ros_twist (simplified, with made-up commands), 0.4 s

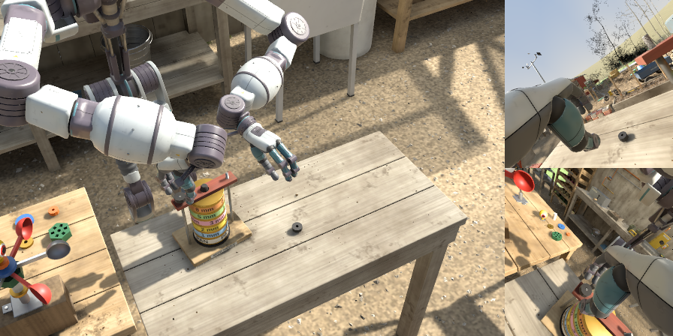R 625 -121 1032, -1 1 -100, -96 -27 1, 47, tips 21 25 153, 34 92 155, 9 92 155. L 650 192 932, 60 14 -79, -77 -17 -62, 59, tips 22 -18 154, 33 -97 155, 9 -98 154. Base. Camera 1568 -449 2088, -61 36 -71, 55 83 -5

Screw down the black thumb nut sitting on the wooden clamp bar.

right_twist: {linear: {x: -0.001, y: 0.000, z: -0.011}, angular: {x: -0.01, y: -0.01, z: 0.02}}
right_gripper: {position: 0.045}
right_thumb: {thumb_x: 0.000, thumb_y: 0.003, thumb_z: 0.000}
right_index: {index_x: 0.000, index_y: -0.003, index_z: 0.000}
right_middle: {middle_x: 0.000, middle_y: -0.006, middle_z: 0.000}
left_twist: {linear: {x: 0.000, y: 0.000, z: 0.000}, angular: {x: 0.00, y: 0.00, z: 0.00}}
left_gripper: {position: 0.059}
left_thumb: {thumb_x: 0.000, thumb_y: 0.000, thumb_z: 0.000}
left_index: {index_x: 0.000, index_y: 0.000, index_z: 0.000}
left_middle: {middle_x: 0.000, middle_y: 0.000, middle_z: 0.000}
cmd_vel: {linear: {x: 0.000, y: 0.000}, angular: {z: 0.000}}
